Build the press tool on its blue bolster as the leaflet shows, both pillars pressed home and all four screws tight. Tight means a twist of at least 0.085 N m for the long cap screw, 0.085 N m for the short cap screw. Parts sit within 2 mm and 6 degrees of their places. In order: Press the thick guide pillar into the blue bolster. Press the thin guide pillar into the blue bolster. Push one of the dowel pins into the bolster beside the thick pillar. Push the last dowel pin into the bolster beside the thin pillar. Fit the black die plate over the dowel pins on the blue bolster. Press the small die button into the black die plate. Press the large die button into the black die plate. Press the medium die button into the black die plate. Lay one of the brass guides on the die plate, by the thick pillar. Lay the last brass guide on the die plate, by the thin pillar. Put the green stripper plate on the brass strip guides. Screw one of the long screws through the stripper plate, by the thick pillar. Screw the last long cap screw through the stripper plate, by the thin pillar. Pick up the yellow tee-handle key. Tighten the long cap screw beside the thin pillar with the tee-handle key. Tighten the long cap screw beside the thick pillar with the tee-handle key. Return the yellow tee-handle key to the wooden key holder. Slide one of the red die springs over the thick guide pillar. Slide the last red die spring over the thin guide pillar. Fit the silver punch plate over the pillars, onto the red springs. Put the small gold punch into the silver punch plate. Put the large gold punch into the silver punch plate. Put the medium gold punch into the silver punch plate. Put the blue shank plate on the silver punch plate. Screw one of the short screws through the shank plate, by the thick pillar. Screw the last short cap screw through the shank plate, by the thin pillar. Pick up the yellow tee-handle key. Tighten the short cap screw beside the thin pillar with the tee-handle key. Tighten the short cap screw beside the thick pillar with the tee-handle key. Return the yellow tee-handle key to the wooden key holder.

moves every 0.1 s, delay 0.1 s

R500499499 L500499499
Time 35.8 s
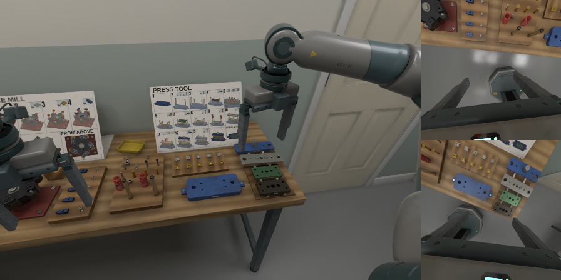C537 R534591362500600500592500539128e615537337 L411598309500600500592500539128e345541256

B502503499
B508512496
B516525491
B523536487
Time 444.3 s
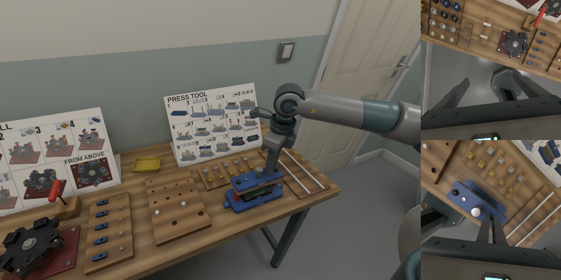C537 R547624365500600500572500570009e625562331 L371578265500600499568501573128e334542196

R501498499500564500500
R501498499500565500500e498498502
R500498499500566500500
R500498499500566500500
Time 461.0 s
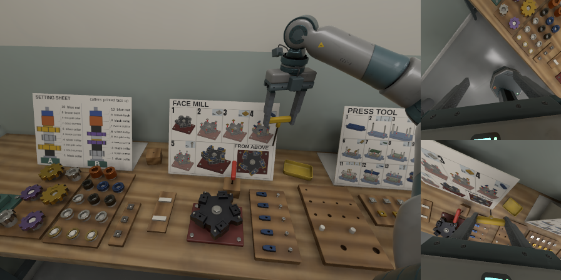C537 R553588385500600500599500514077e622547334 L371577265500600499568500573128e335542201

B490482426
B490482423
L501499499 B490482422
B490482424
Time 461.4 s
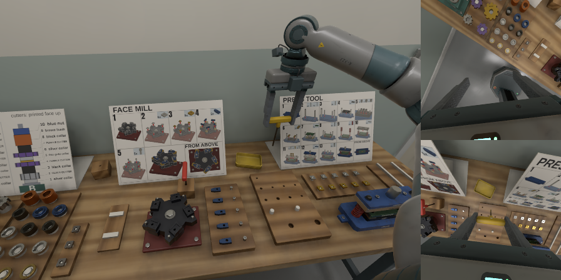C537 R553588385500600500599500514077e623547333 L371577265500600499568501573128e335542201

B490482427
B491484431
B492485437
B493487445
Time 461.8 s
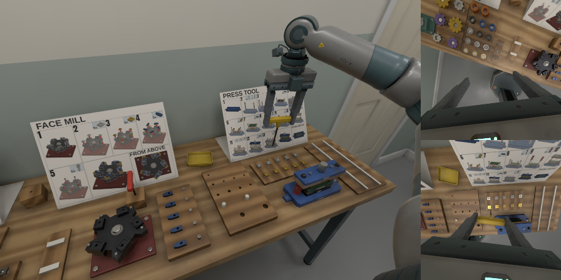C537 R553589385500600500599500514077e621547334 L371577265500600499568501573128e334542200

B494489455
B496492465
B497494475
B498497487
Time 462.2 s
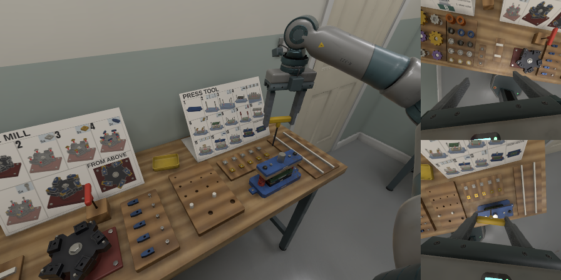C537 R553589385500600500599501514077e619547336 L371577265500600499568501573128e333542198

hold
hold
hold
hold
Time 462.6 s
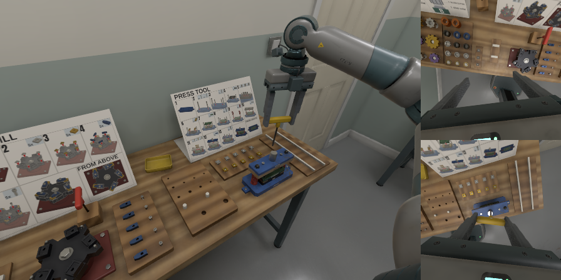C537 R553588385500600500599500514077e618547337 L371577265500600499568501573128e334542197

hold
R501493499
R502488498500498500500
R511490496500489500500
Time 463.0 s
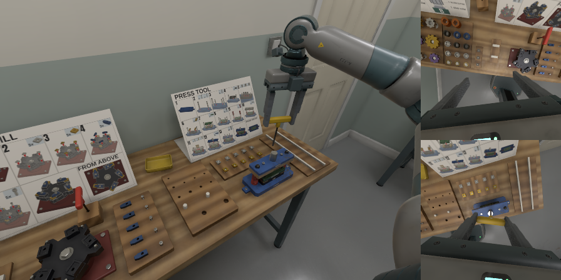C537 R553587385500600500599500514077e618546337 L371577265500600499568501573128e334542196

R522497493500479500500
R526505493500476500500
R523510494500480500500
R513512496500488500500
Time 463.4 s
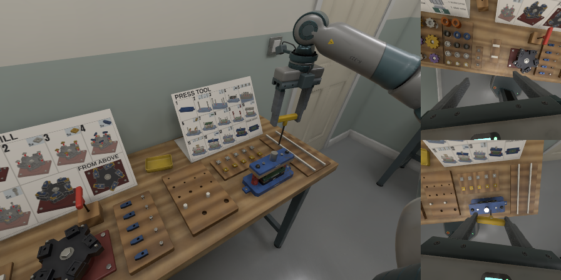C537 R560587383500600500593500537077e623548333 L371577265500600499568500573128e334542197

R505512498
R501508499
R500503499
hold
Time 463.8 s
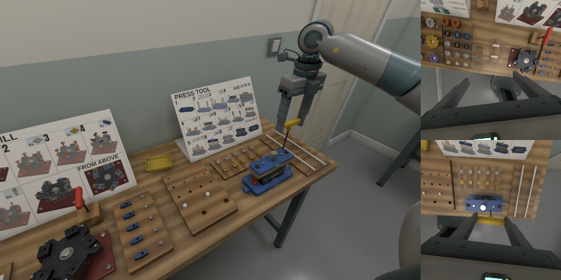C537 R562591383500600500590500544077e624550331 L371577265500600499568501573128e334542197

hold
hold
hold
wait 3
R504505505
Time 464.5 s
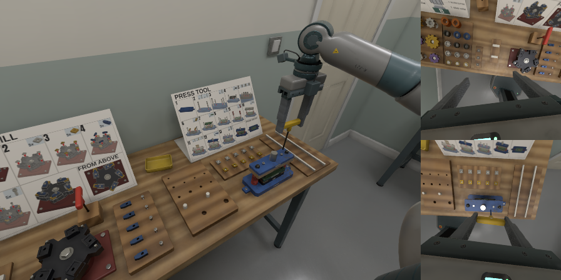C537 R562591383500600500590500543077e624550332 L371577265500600499568501573128e334542197

R506510510
R506513509
R503513504501500500500
R501512500
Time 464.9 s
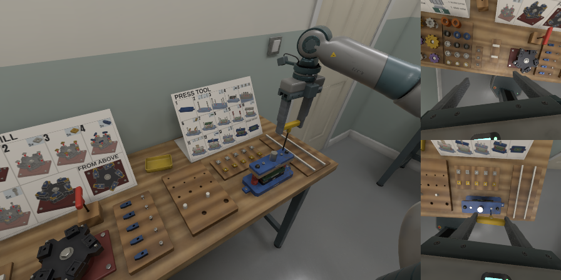C537 R563595386500600500590500543077e624551331 L371577265500600499568501573128e334542196

R501510499
R500508499
R500506499500503500500
R500504499500519500500
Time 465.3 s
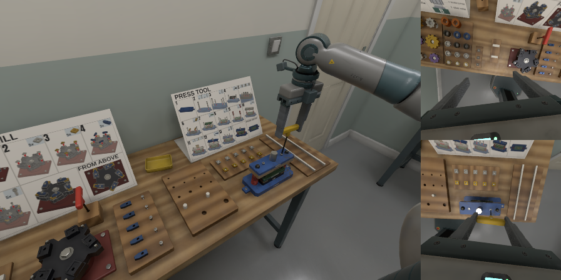C537 R563599386500600500590500543077e625552331 L371577265500600499568501573128e334542197

R500502499500538500500
R500501499500550500500e500498500
R500500499500554500500
R501499499500555500500
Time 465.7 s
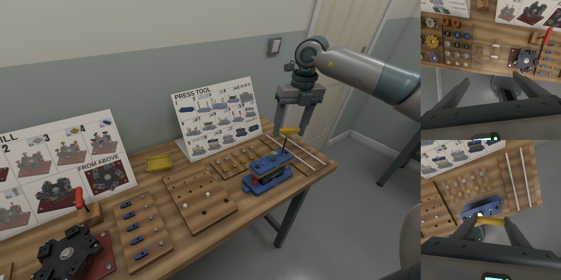C537 R564600386500600500599500490077e625552331 L371577265500600499568501573128e334542196

R501499499500555500500
R501500499500555500500
R500500499501555500500
R500500499501555500500e499496500
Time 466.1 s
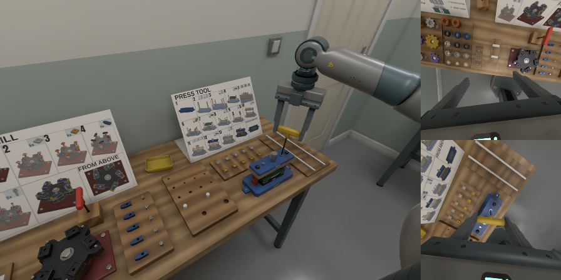C537 R564600386500600500570500428077e625553331 L371578265500600499568501573128e334542196

R500500499500555500500
R501499499500556500500
R500499499500556500500
R500499498501555500500
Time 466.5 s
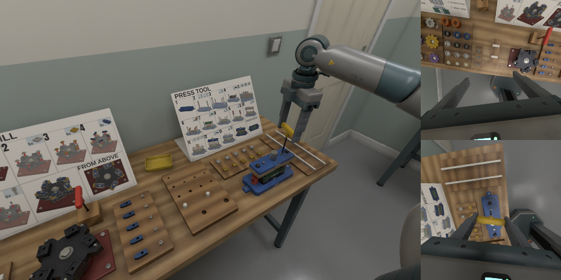C537 R564599386500600500507500400077e625551330 L371576265500600499568500573128e334542197

R500499498501553500500
R500499499501545500500
R500499499500536500500
R500500499500530500500
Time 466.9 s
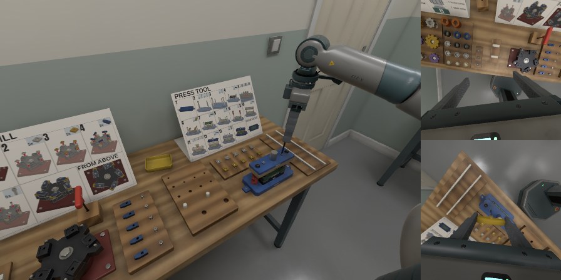C537 R563599386500600500451500413077e625551331 L371576265500600499568501573128e334542197

R500500499500528500500
R501500499500528500500e500497500
R501500499500527500500
R501499499500527500500
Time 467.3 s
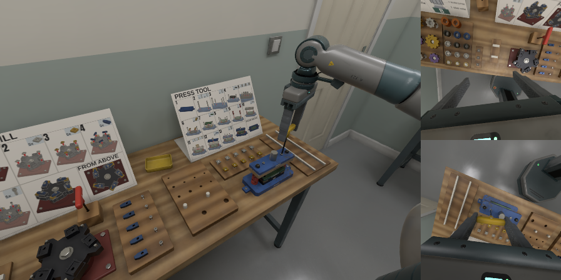C537 R564600386500600500423500436077e626551330 L371577265500600499568501573128e334542197

R500499499500527500500
R500499499500528500500
R500499499500528500500
R500499499500528500500
